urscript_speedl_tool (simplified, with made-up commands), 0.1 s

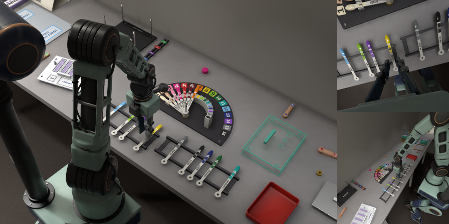R -77 1170 921, 0 100 1, 77 0 -64, 23. Base. Camera 1238, 0 76 65, 100 0 0

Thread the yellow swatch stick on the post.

speedl(in_tool([0.001, -0.003, 0.004, 0.00, 0.00, 0.00]), a=5)
rq_move(212)
set_base([0.000, 0.000, 0.00])
